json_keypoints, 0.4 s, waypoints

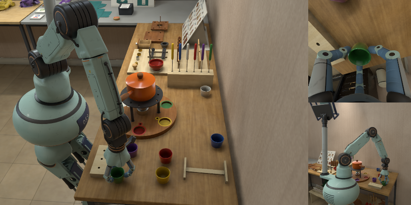R 294 -301 35, -10 0 -99, 50 -86 -5, 48, tips 0 -32 146, 28 16 146, -28 16 146. Base. Camera 518 -928 882, -9 78 -62, 100 9 -3
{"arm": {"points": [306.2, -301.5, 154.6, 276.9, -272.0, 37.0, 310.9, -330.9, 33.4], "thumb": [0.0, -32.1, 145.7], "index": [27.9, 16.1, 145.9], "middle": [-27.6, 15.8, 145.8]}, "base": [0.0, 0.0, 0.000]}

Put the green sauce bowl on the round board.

{"arm": {"points": [309.3, -298.9, 162.5, 283.9, -276.2, 44.5, 310.0, -321.5, 41.8], "thumb": [0.0, -18.1, 141.3], "index": [9.6, 5.5, 138.5], "middle": [-9.5, 5.2, 138.5]}}
